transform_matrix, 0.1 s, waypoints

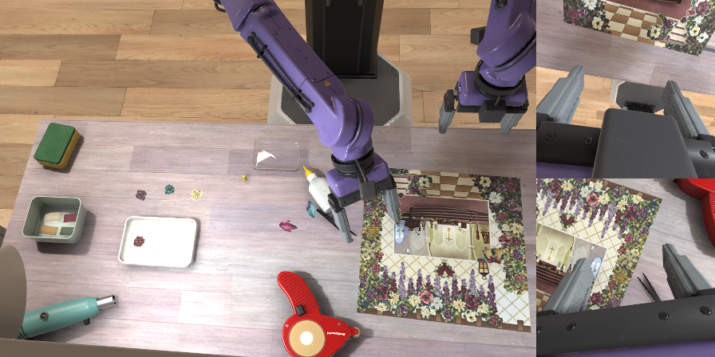R 708 51 107, 49 25 -84, 46 -89 0, 82. L 541 226 178, 0 0 -100, 0 -100 0, 94. Camera 1042 -18 993, -42 -12 -90, -8 99 -10
right matrix: 0.742 0.461 0.486 0.708 0.388 -0.887 0.250 0.051 0.547 0.003 -0.837 0.107; gripper: 0.082
left matrix: 1.000 0.000 0.000 0.541 0.000 -1.000 0.000 0.226 0.000 0.000 -1.000 0.178; gripper: 0.094

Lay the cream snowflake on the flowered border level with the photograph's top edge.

right matrix: 0.745 0.463 0.480 0.704 0.389 -0.887 0.250 0.051 0.541 0.001 -0.841 0.144; gripper: 0.094
left matrix: 1.000 0.000 0.000 0.542 0.000 -1.000 0.000 0.226 0.000 0.000 -1.000 0.178
